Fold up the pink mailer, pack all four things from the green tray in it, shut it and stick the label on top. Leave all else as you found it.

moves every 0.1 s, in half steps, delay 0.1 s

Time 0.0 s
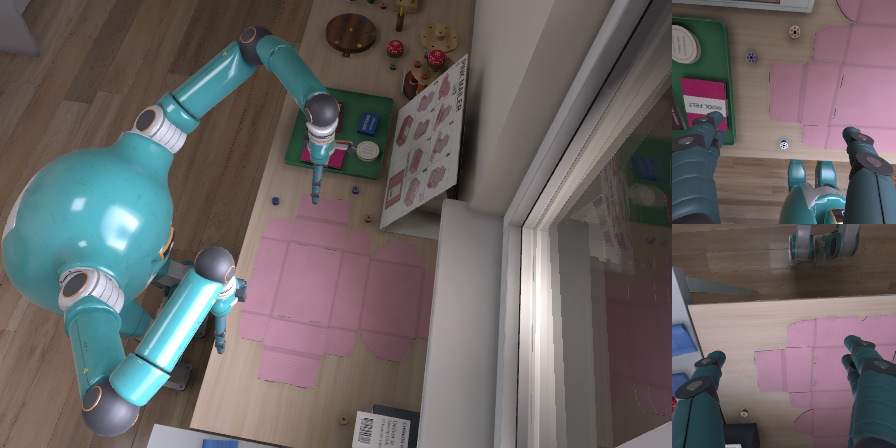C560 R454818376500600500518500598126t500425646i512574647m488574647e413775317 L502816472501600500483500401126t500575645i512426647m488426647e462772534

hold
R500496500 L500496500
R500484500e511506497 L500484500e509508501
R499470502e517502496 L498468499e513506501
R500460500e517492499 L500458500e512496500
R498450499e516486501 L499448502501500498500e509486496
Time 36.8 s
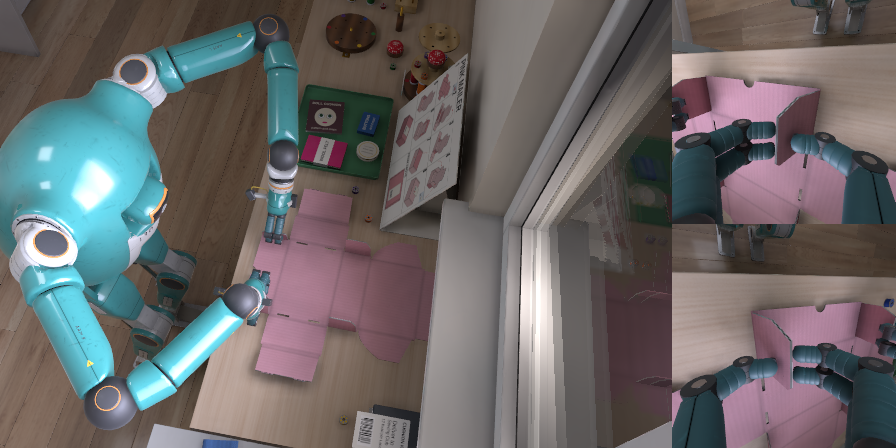C560 R466845400508590543516456588012t500486625i512515627m488514627e408788322 L475844440492590457517544588012t500514625i512486627m488486627e470764535

R506522532513500499500t500490506i500505504 L493524470487500501500t500509506
R503524521511500497500t500489506i500505504m500506503 L495524478489500503500t500510505m500494503
R503524514511500497500t500493503i500502501m500502501 L497522486489500503500t500507503m500498501
R501516506508502498500t500495502 L499516494492500502500t500505502
R498512499506502499500t500497501 L499512502494500501500t500503501
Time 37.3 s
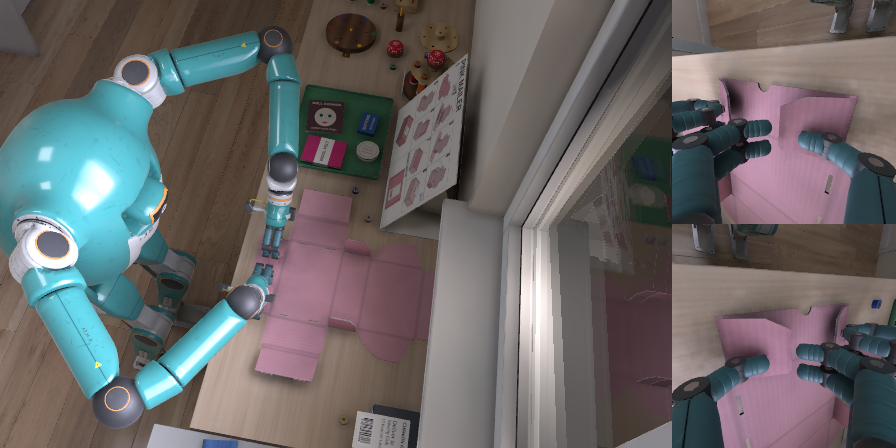C560 R468851407510585552516447583026t500476631i512520631m488520631e409795324 L474849433490585448516553583026t500523631i512480631m488480631e472769531

R490506501t500499501 L491506504
R480506502 L481506504t500501500
R473506505t500500501 L472506506
R471504505t500501500 L468506506t500501500
R470504507 L470506507t500500501
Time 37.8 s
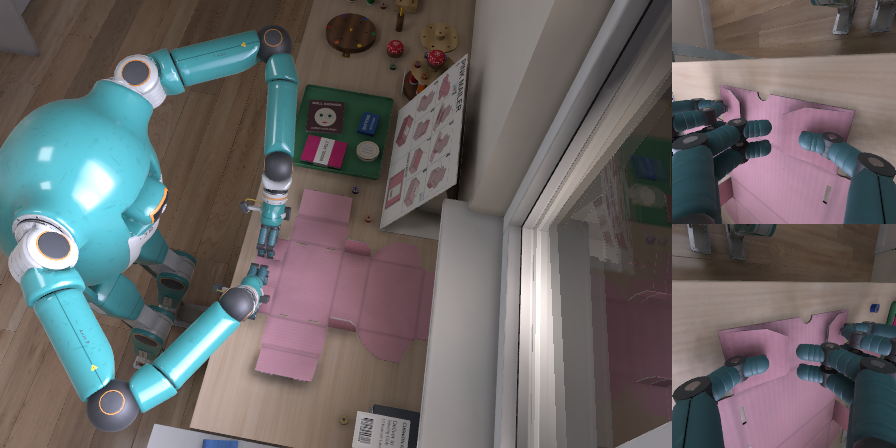C560 R464851407511584553515446582026t500477631i512520630m488520631e407796323 L470850434490584447516554583026t500523630i512480631m488480631e472770532

R473504505t500501499 L472504506t500500501e498494503
R483504501
hold
L497504501t500499500
hold
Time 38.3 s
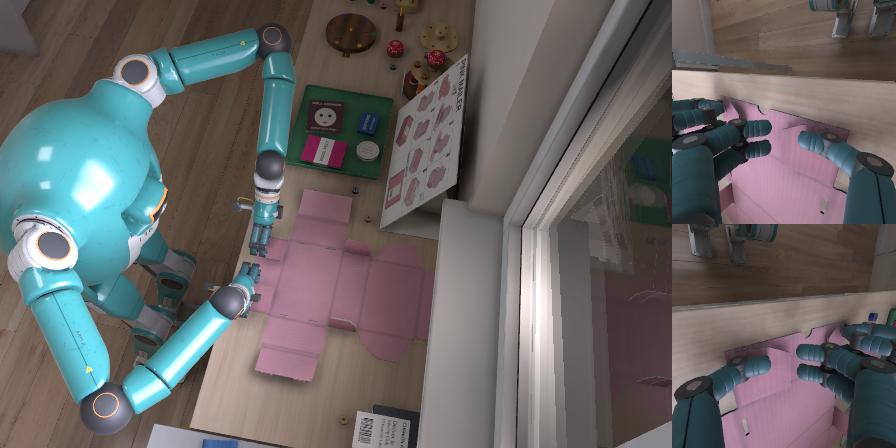C560 R460851408511584553515445582024t500479629i512520630m488520631e404796322 L466850435490584447516554583025t500522630i512480631m488480631e471769533

hold
R502486497494500501500 L504486505504500500500
R508466491489500503500 L514466509511500497500
R519442481481500504500 L528444515518502495500
R529436473477500507500 L539438517524502496500
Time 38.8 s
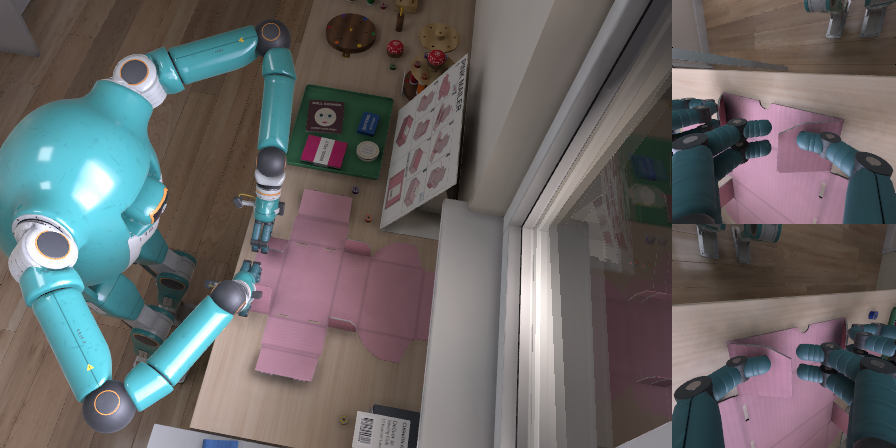C560 R461846406510587549516451585025t500478630i512520630m488520631e406793322 L468845436491587452517549586024t500521630i512480631m488480631e471766533

R545448474476500504500t500501500e546452524 L556448509524500496500
R557470477478500505500 L563470497521500497500
R562496485482500505500 L563496490518500497500
R555518492486500503500 L553518486515500498500e514502452
R533544497488500500500 L531544491511500497500e513514456
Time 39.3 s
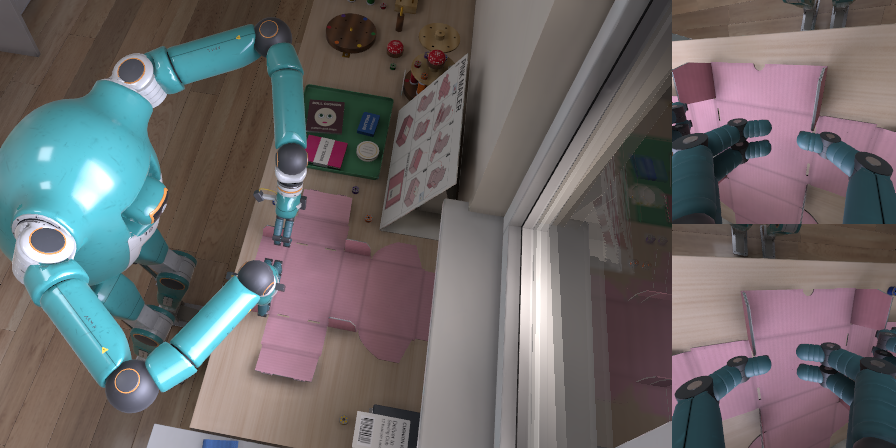C560 R475838400505595531518469593024t500479630i512520630m488520631e418784329 L483837437493595470518531593024t500521630i512480631m488480631e472759526

R510558499491500499500 L508560498507500497500e510522473
R489550503 L486552503504500498500e506520487
R475528506 L476526504
R468512506 L468510506501500498500
R465506506 L465504506
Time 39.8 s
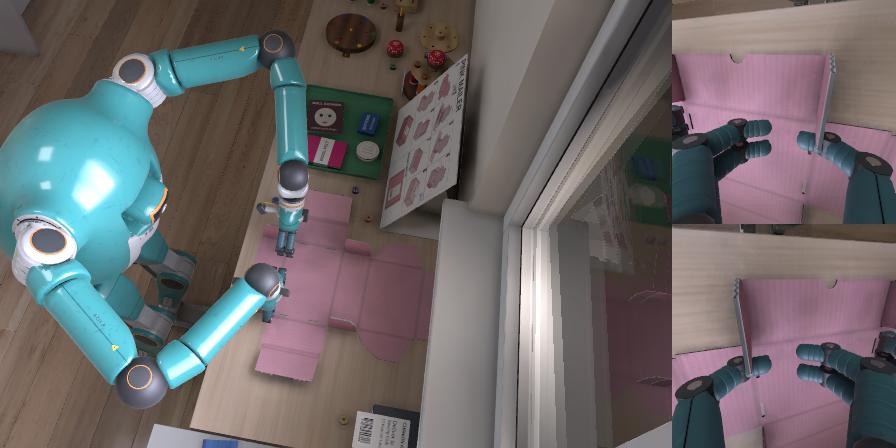C560 R474849400505596526518474595024t500479630i512520630m488520631e420788332 L482847437495597474519526595024t500521630i512480631m488480631e474762520

R468502506 L467502508t500500499
R473500505499502502500 L472502506
R483500504 L483500504
L494500501
hold
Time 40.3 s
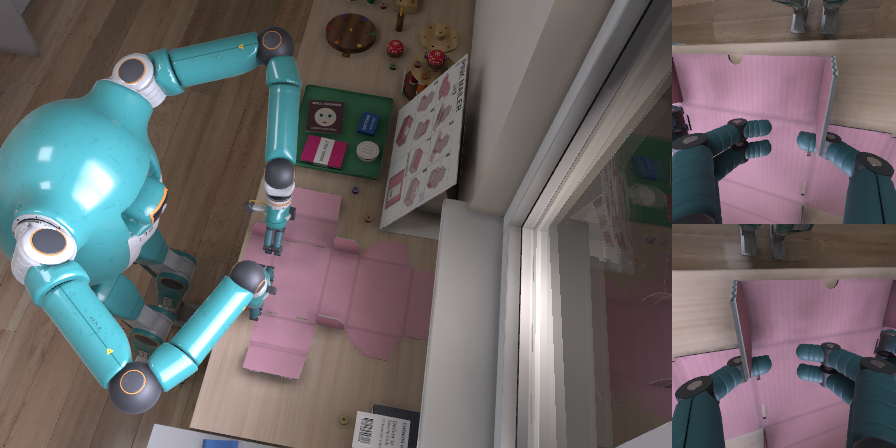C560 R467849402505597526519474595024t500479630i512520630m488520631e418788329 L476848439495597475519526595024t500521629i512480631m488480631e474761521

hold
R504482498t500505500i500495500m500495500 L504482498t500495500i500505500m500505500
R508462498 L508462498
R508438498i500495500m500495500 L510438499i500505500m500505500e491466506
R509426496498498499500t500503500i500496500m500496500 L505426496t500497500i500504500m500504500e489456507
R524434484492500497500t500499499i500499499m500499499 L489436484501500498500
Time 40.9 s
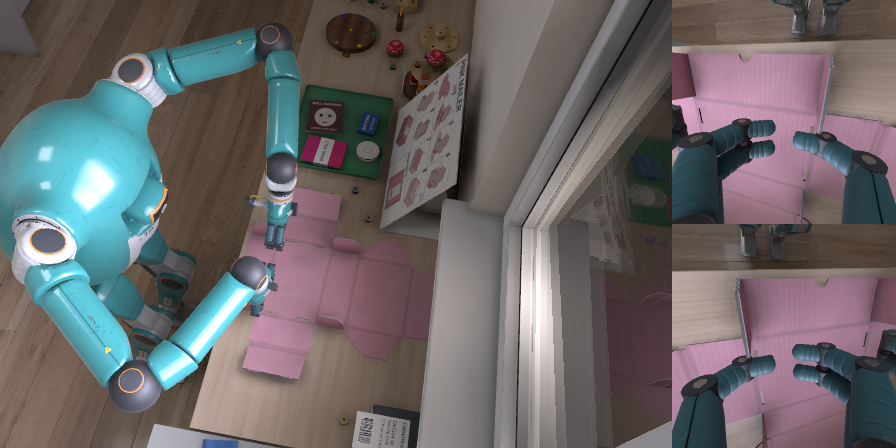C560 R469842401505597526519474595015t500483630i512515630m488516631e418785329 L477840438495597475519526595015t500517629i512484631m488484631e473758522

R540454471484502495500t500503497i500497498m500496498 L470458469499500494500t500500499i500502499m500502499
R555476457477502495500t500500499i500499500m500499500 L453482454499500490500t500498498i500504498m500504498
R570486445469504492500t500503499i500497500m500497499e528470527 L443492445500500488500t500501500i500501500m500501500
R576492439468504491500t500501502i500500502m500500501e530472531 L437498442499500490500t500498500i500502500m500502500
R579492439467504489500t500501500i500499500m500499500e531478534 L435498438497500489500t500499501i500498501m500498501
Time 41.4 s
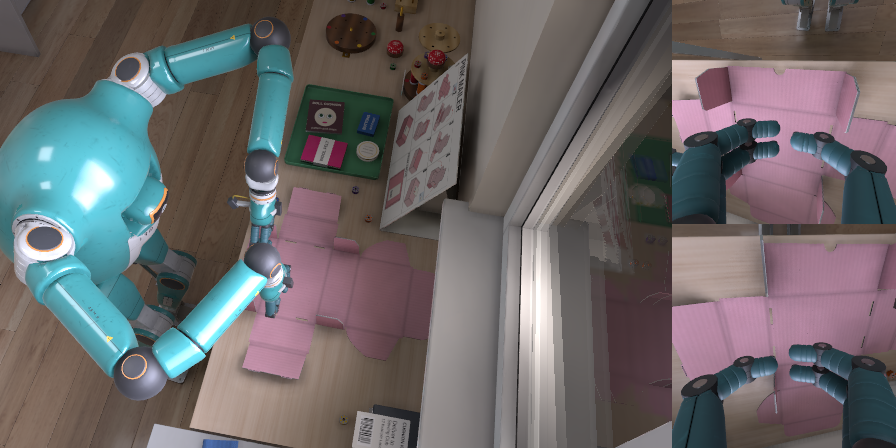C560 R481830392510599509520489597010t500485628i512513630m488512630e423776333 L468830429501597475520525595009t500515628i512489630m488489630e472749514

R578494440467504489500t500500501i500501501m500501501e531484534 L437500439499500487500t500499501
R579492441467504489500i500501500e532484539 L436498436497500486500
R583500451470504491500 L438504433497500489500
R588506466475504491500 L443508426498500492500
R588524487483502494500 L450522419499500494500
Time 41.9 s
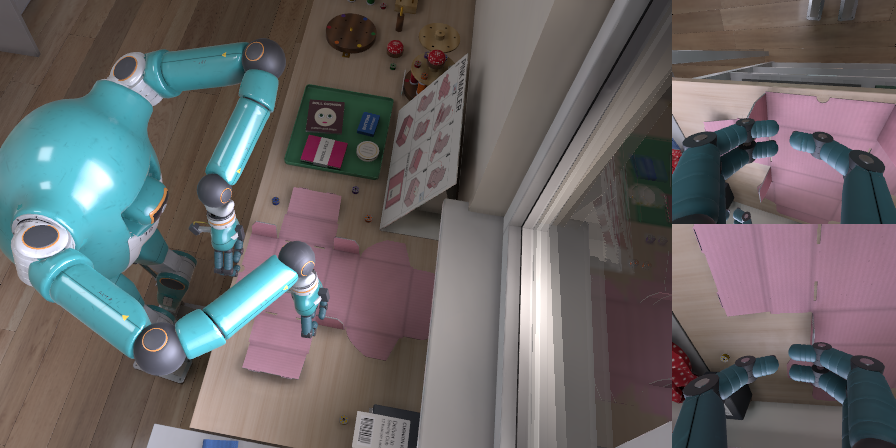C560 R503828375518596480524516596010t500486629i512513631m488513631e432772344 L451830412512595473523524594010t500514629i512487631m488487630e470745491

R587532505490500496500 L460524418e474520406
R568530512 L472522435e477514431
R545522514 L483516456e484514454
R522512509 L492508476
hold
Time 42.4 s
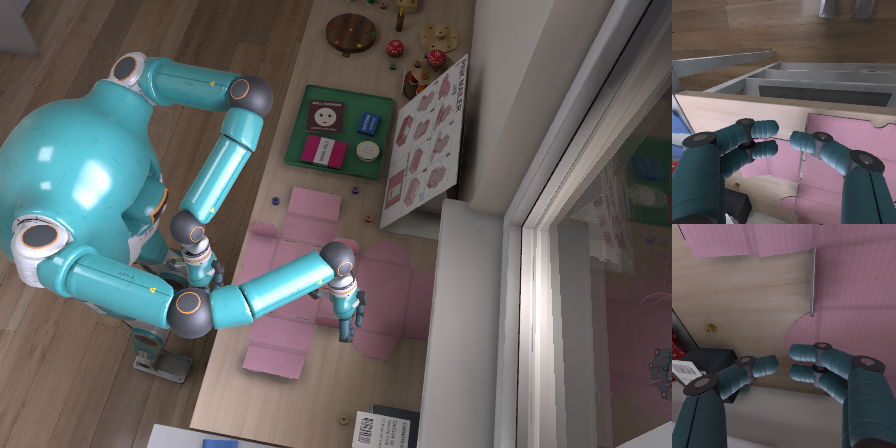C560 R522834374519594472525523594010t500486629i512513631m488513631e442776362 L442836393515595473524523594010t500514629i512487631m488487631e464749469

hold
hold
R501520498 L499516502
R502540497 L499532502
R502564494 L498548503
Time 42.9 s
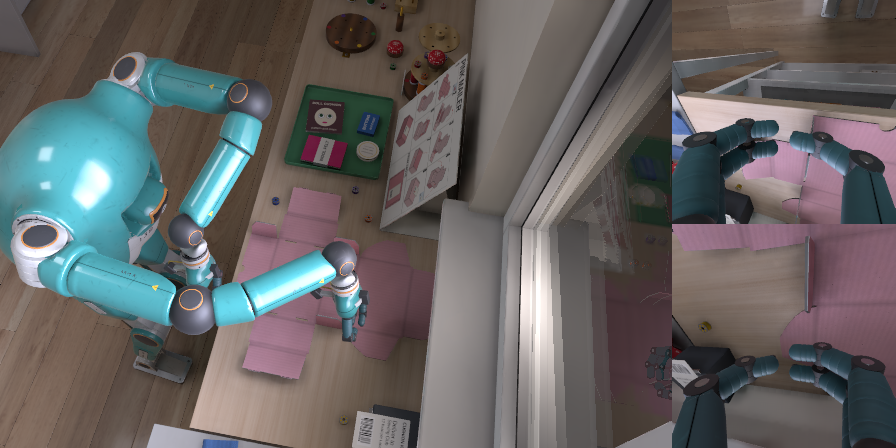C560 R523836375520594471525523594010t500486629i512513631m488513631e443777363 L442837392515595472524524594010t500514629i512487631m488487631e464750468

R497570493500502500500 L502552504
R488556497 L511542502
R480528502 L520522498499500497500
R475498503e488490471 L527496495497502489500
R472478504 L530478493496500483500
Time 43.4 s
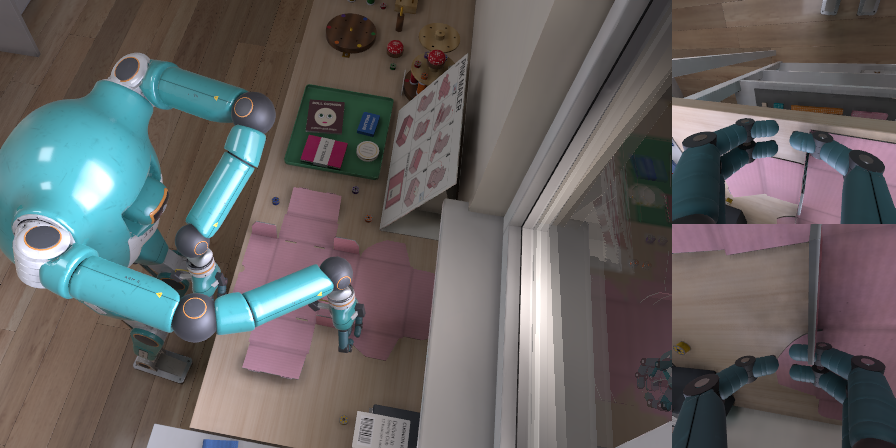C560 R521850374520594471525523594010t500486629i512513631m488513631e442785361 L444848393516595472524523594010t500514629i512487631m488487631e465757467

R472464504 L530468493497500479500
R470466507 L535468494496500476500e487468494
R466470509 L540470492494500475500e485468493
R461472509 L545474493494500475500
R457478508 L546482491495500471500t500501501
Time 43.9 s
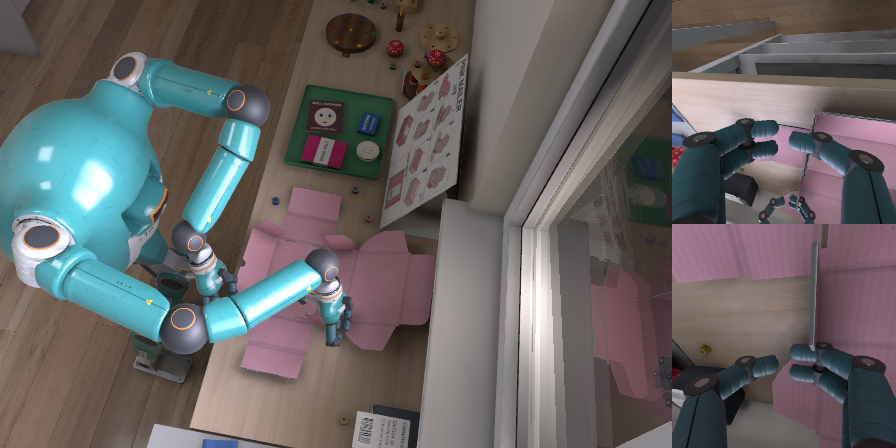C560 R514842375520594471526523594010t500486629i512514631m488513631e439779354 L452840391533589469529522593009t500513629i512487631m488487631e462750466

R452484508i500499500 L546488491494500465500
R450488509 L546494491493500462500t500502502
R449494510 L546498491491500461500
R450500511 L545504493491500461500t500503502
R451506510i500501501 L543510492491500461500t500503502
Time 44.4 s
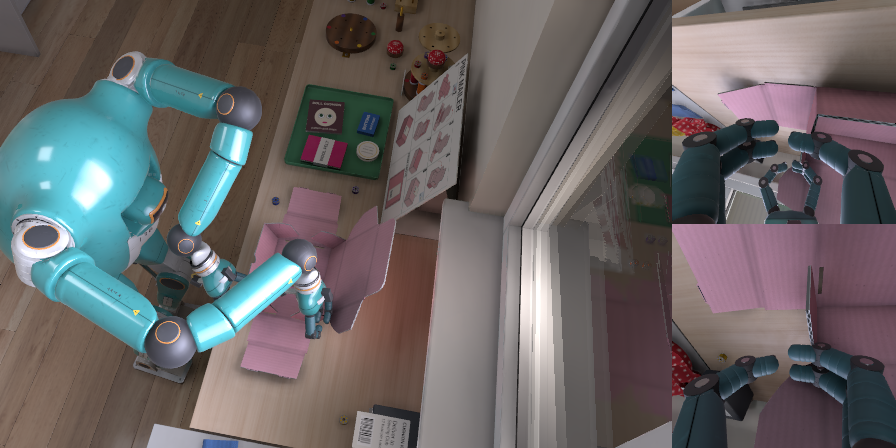C560 R502837378520594472526523594009t500486629i512512630m488513631e434776346 L464836388558573464535518592009t500513628i512487631m488487631e459748461

R455512507e486496482 L538514493492500464500t500503503e484524466
R461514506i500502501 L532514494493500470500
R473510505501498510500 L518512497496500483500
R482508503503498521500 L504510500499500494500
R481506504504500524500 L499510502
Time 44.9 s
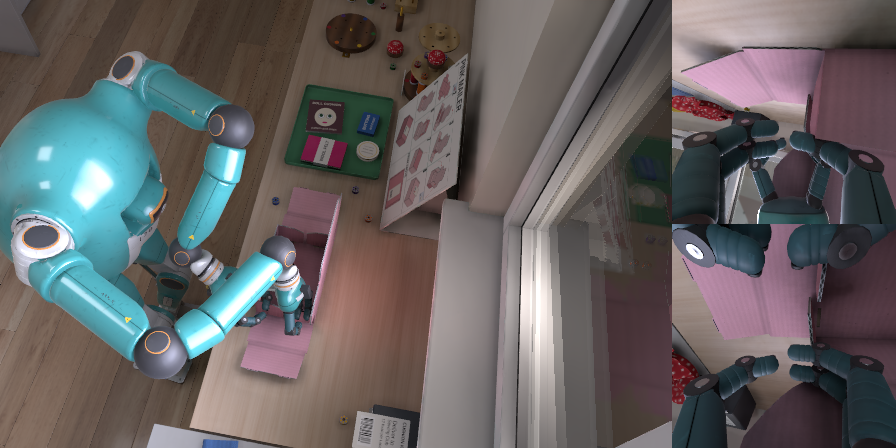C560 R491838380518594472525523594009t500486629i512512630m488513631e431775342 L472837387576552460539512591010t500514630i512487631m488487631e455753454

R476506504504500524500i500502502
R472506504503500521500
R471508505503500518500i500501500
R470510507501500513500i500500499
R472514506501498510500i500499499m500502501
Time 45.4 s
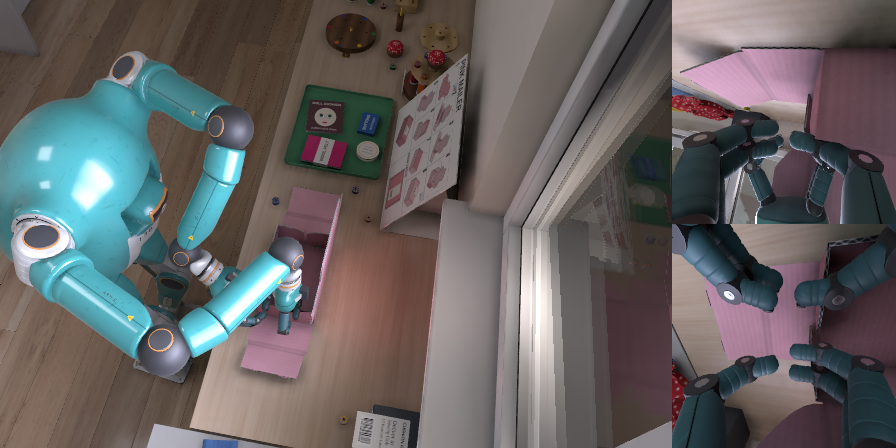C560 R484839381500597476521524595010t500486629i512514632m488512630e432776343 L472837387576551460539512591010t500514630i512487631m488487631e455754454

R482520503
R493524500 Lt500503501
R500520500m500503502
hold
R502516497i500501501m500506504 Lt500502501
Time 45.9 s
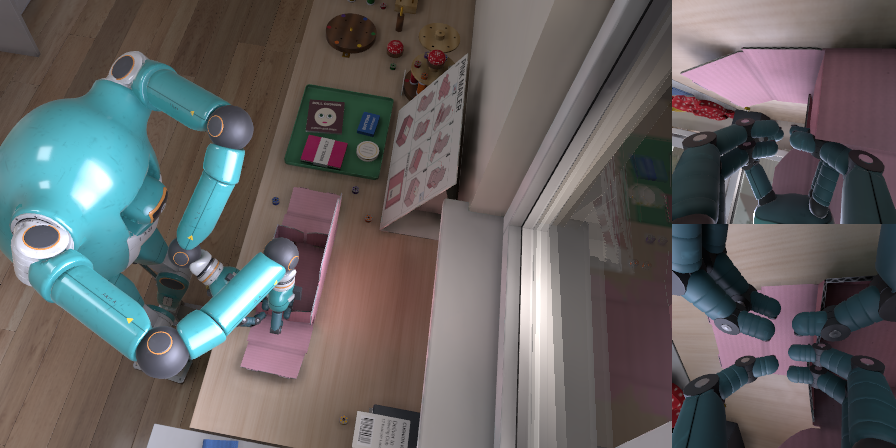C560 R480842382497597477519523595008t500486629i512512630m488510628e431778342 L472837387576551460540512591011t500515630i512487631m488487631e455754454

Rm500507505
R500516496498502503500 L498508503t500506501i500496500m500496500
R502518497i500502501m500508506 L494498517502496501500t500516500i500488500m500488500
R502520497i500502502m500508506 L489486536504490500500t500518500
R502520497m500509506 L491474567509484501500t500516500e501464517
Rm500510506 L499470596512478503500t500503500e508450533
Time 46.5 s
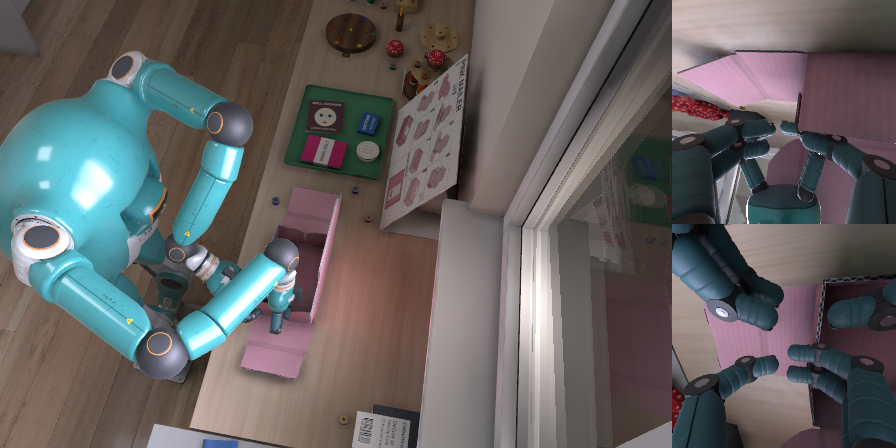C560 R480842382497597478520522596008t500486629i512511630m488510629e431778342 L470834395578553467533509594038t500531630i512476631m488476631e455750456

Ri500503502m500510506 L508474611515478507500t500496500e515454547
Rm500511507 L516478609516482512500t500494500e523456564
Ri500504502 L531478593515490528500e536452601
Re506508509 L544480573512496545500t500498500e540452636
Rm500510506 L552478561506502554500
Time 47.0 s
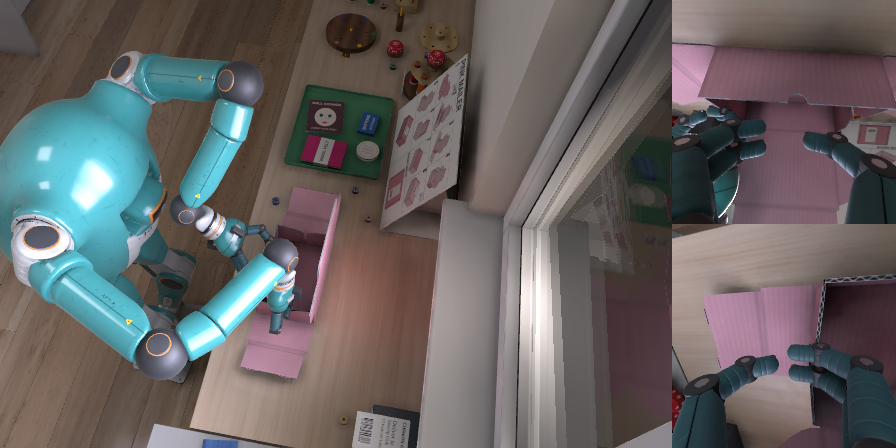C560 R479841382497598478519522596009t500486629i512512630m488512630e431778342 L474828420572567483521502598035t500527630i512475631m488475631e460740471

Ri500504502 L552484561504504557500
Rm500510506 L552488575500506557500
Ri500504503 L552494594495506556500
L547500613493506552500
L543508619493506548500
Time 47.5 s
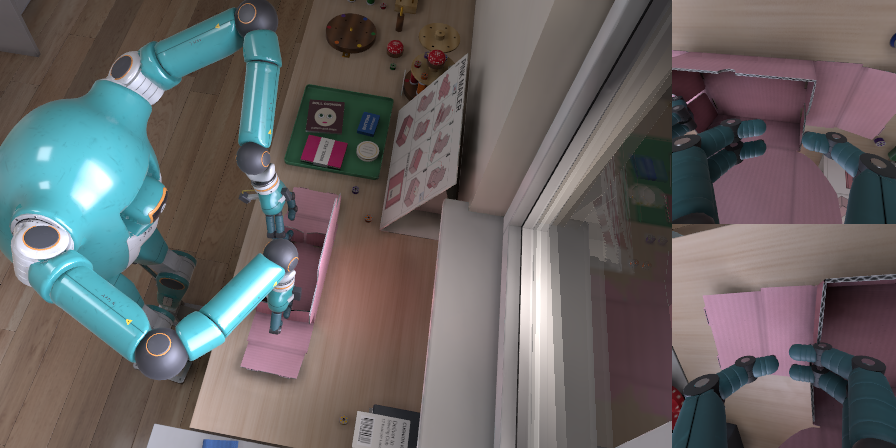C560 R480841382497598478519522596010t500486629i512513631m488512631e431778342 L486825444524595480522515596035t500527630i512475631m488475631e466738522

L544528618495504542500e484550613
L542550609499504532500e488548575
Ri500502501m500510505 L538570593503502521500
L534582581506502513500
L528576558505502508500
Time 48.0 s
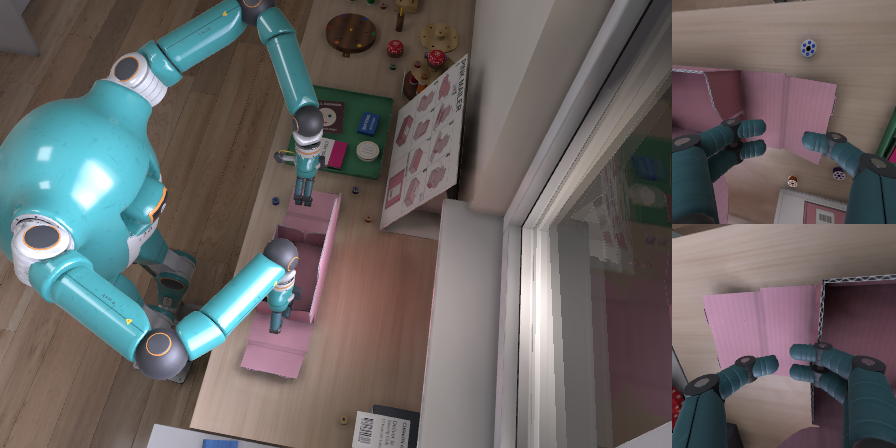C560 R480841382497598478519522596010t500486629i512513631m488513631e431778342 L496839472498598478519522596035t500527630i512475631m488475631e463751542

L518566535500500504500
Ri500502501 L509556513493500503500e507524500
L503546495492500502500e508520495
Ri500501502 L499524476490500501500
Rm500508505 L495496464489498503500
